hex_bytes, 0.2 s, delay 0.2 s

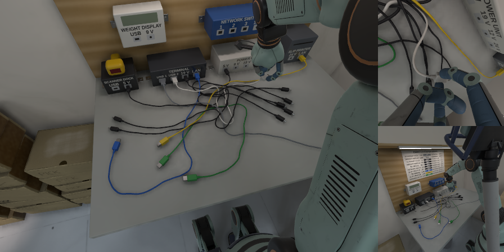R 263 430 502, 28 95 16, 84 -32 44, 22, tips 0 29 102, 12 -1 144, -16 5 146. Base. Head -15 56. Camera 1371, 0 83 56, 100 0 0

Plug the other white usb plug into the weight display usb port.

81F6F66D37C18D759AF34800800800800800800800800800800800800800800
